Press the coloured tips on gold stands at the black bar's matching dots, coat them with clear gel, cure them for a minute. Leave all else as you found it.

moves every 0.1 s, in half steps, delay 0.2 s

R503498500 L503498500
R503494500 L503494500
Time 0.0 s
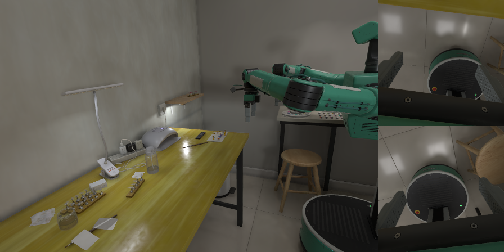C516 R638574582499600500550500587110e704531648 L573575510500600500551500586110e588532419

R502484499e497488500 L502484499e498486504
R502470499e497472500 L502470499e500470503
R502458499e497462500 L503456500e498462504
R503450500e499458498 L504448499e499458506
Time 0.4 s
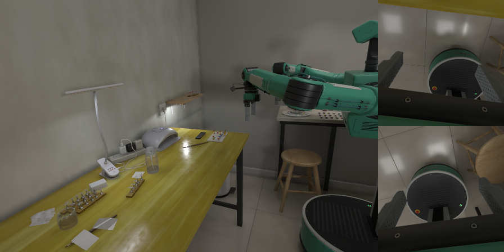C516 R638571582499600500550500587110e704528648 L572572510500600500550500586110e588529419

R503452500e499460498 L502452499e498460504
R502456499e497462500 L502456499e498462504
R502458499e497462500 L503458500e498460504
R502460499e498462501 L503458500e498460504
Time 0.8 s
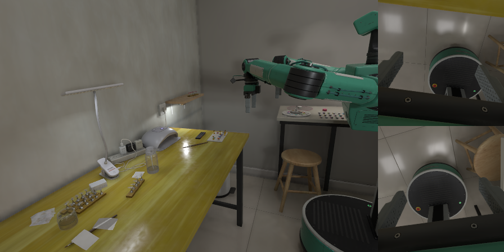C516 R638560582499600500550500587110e704519648 L573561510500600500551500586110e588520419

R503458500e500460500 L503456500e498458504
R503456500e500460500 L502456499e498458504
R503458500e497460500 L502458499e498460504
R502456499e497458500 L502456499e498458504
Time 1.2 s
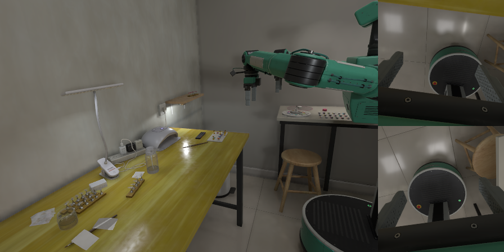C516 R638551583499600500550500587110e704509648 L573552510500600500551500586110e588510419

R502458499e497460500 L503458500e498458504
R504468499e498464501 L503466500e498462504
R504480499e498476501 L503478500e499472506
Le498492504
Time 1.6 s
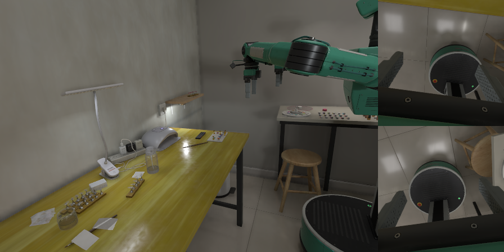C516 R638543582500600500550500587110e704500648 L572543510500600500551500586110e588501419

hold
hold
hold
hold
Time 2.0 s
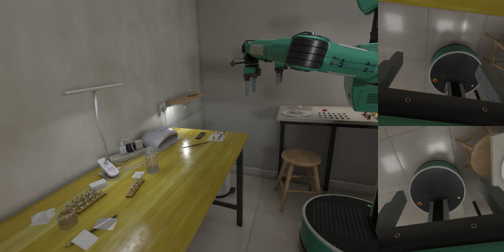C516 R638542582500600500550500587110e704499648 L572543510500600500551500586110e588500419

hold
L504498502502498499500
L509500506503496498500
L514500512506492495500
L520500517510488493500
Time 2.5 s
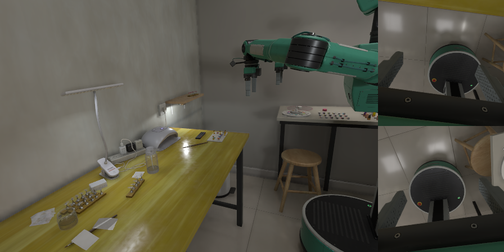C516 R638542582500600500550500587110e704499648 L573543511501600501549498587110e588500419

L526500521512484489500e500500500
L530500527515480486500e500500500
L537496532517476482500e500502500
L542496536518472477500e498508501
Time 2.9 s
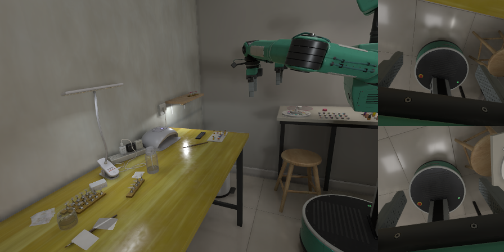C516 R638542582500600500550500587110e704499648 L578543516509599511538487592110e588501418

L546492541520468473500e499508498
L551486544519464468500e499508498
L555480546518460464500e499508498
L556474548519458458500e499512496
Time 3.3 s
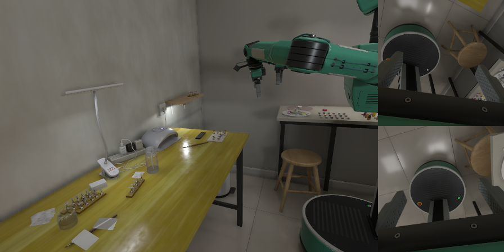C516 R638542582499600500550500587110e704499648 L588542525524593528510469595110e588502417

L556466548517454452500e501508494
L554460549514450445500e501508494
L551452552512450439500e499512496
L547444550510448430500e499516496
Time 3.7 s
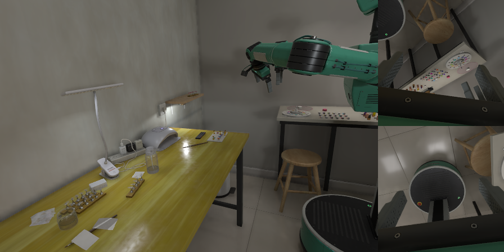C516 R638542582500600500550500587110e704499648 L598536534539579547470462588110e588503416

L540436547505446424500e499516496
L531430544500446417500e499516496
L521430542498448411500e501512494
L509430538496450405500
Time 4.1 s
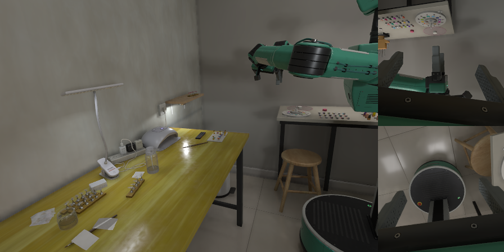C516 R638542582499600500550500587110e704499648 L608522546552547572420496560110e589506414

L494428535493450398500
L480430530491452392500
L468436527490454387500
L455446524492456386500
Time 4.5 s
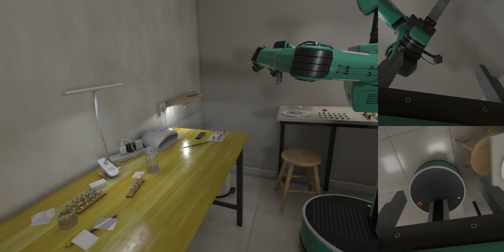C516 R638542582499600500550500587110e704499648 L607506554544513589427563527110e589508412

L440454520492456383500
L426464515494456379500
L417476510497456380500
L414490505499454383500e494508509
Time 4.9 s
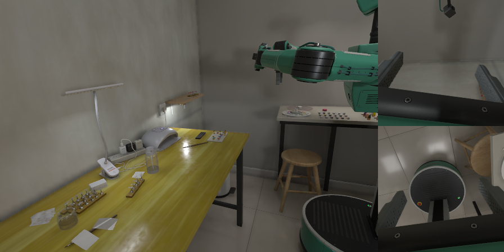C516 R638542582499600500550500587110e704499648 L596497558517494598490599508110e589508411

L416504498500452390500e495496514
L424516492500452397500e495492516
L431528484501450404500e494488519
L445536476500448410500e494484519
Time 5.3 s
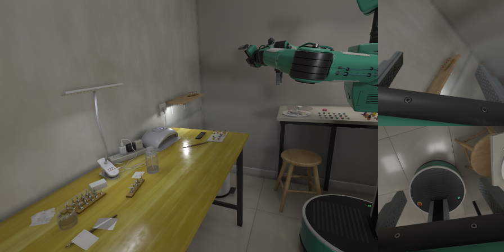C516 R638542582500600500550500587110e704499648 L574498559472500596573565521110e589508413

L459546468499448416500e494486519
L471554462497448420500e494488519
L485554456495448426500e494488519
L497556450492448433500e496486521
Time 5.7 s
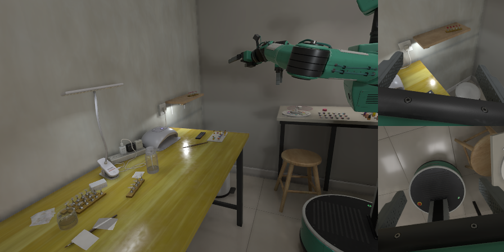C516 R638542582499600500550500587110e704499648 L564508552446529579584510553110e588505417

L509554446492448439500e496486518
L518548444489450446500
L526544441488452451500
L530536440486454458500
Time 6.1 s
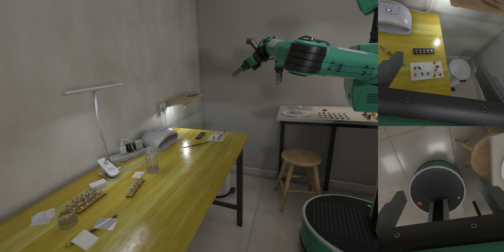C516 R638542582500600500550500587110e704499648 L565520541442561554554480582110e587502420

L534530439484456462500
L537522442483458468500
L536516445484462475500
L534510449482466479500
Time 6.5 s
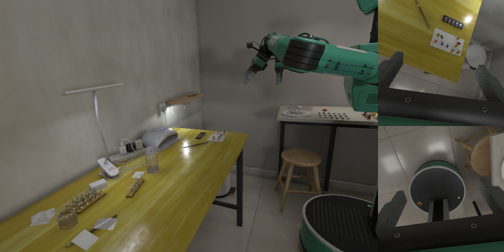C516 R638542582500600500550500587110e704499648 L572528528450582527517479596110e587500422

L532506453482472483500
L530502457485474486500
L527500462486478488500
L522498469488482491500
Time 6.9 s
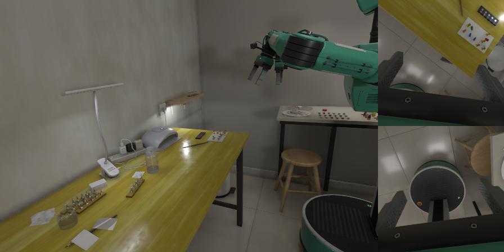C516 R638542582500600500550500587110e704499648 L578530518457590508495489599110e587498424

L519496476491486494500e497504510
L516496481492490496500
L510496487495494496500
L505496494
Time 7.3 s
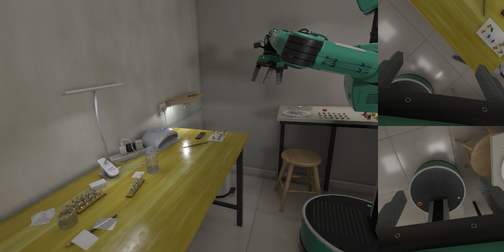C516 R638542582499600500550500587110e704499648 L583530511463593494481499598110e587497425

R502498499
hold
hold
hold
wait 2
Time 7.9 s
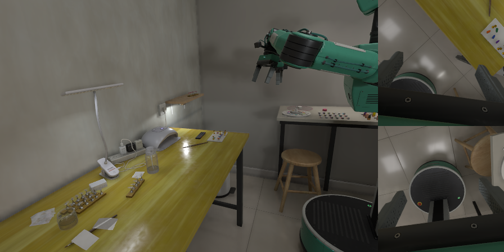C516 R638542582499600500550500587110e704499648 L583529511463593493480500598110e587497425

L504496499
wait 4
R502500496498500501500
R503500490494502502500
R502500483488502501500
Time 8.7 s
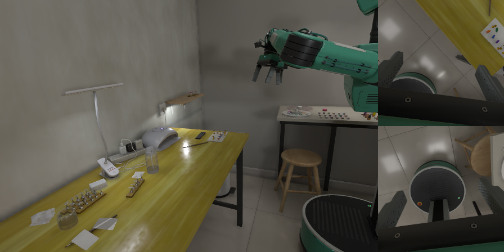C516 R638542582499600500550500587110e704499648 L583529511463593493480500598110e587497425

R501500474484504502500e506506505
R500500467477506502500e508504504
R501498462472508503500e510512507
R501494454468510504500e510516507
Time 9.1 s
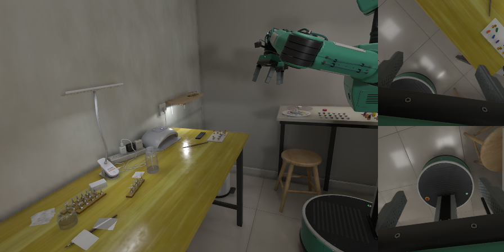C516 R638542578498599490552510585110e704500649 L583529511463593493480500598110e587497425

R499488448462510503500e510518507
R498482444457514502500e514522509
R496474441452518503500e517522510
R494464442448520501500e521524512
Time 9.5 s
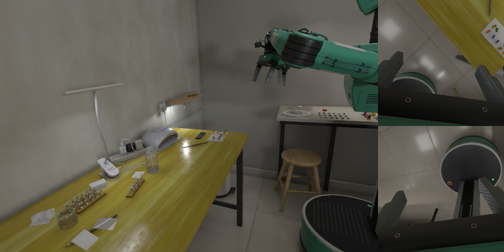C516 R637540566494592461559535573110e708504651 L583529510463593493480500598110e587497425

R491452444446522501500e520524510
R486442448442526499500e523524510
R480432457439530496500e523528510
R474420469435534494500e530528513
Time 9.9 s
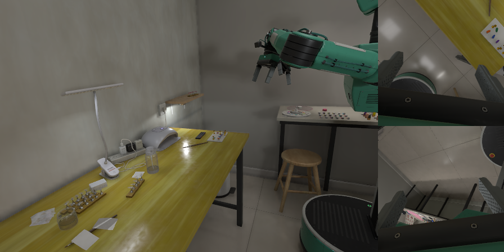C516 R635530553484568429569559542110e713508653 L583529511463593493480500598110e587497425

R471414484432538493500e530528510
R464410505431540492500e533528510
R458410524430542487500e533530510
R454414545428546484500e534532509
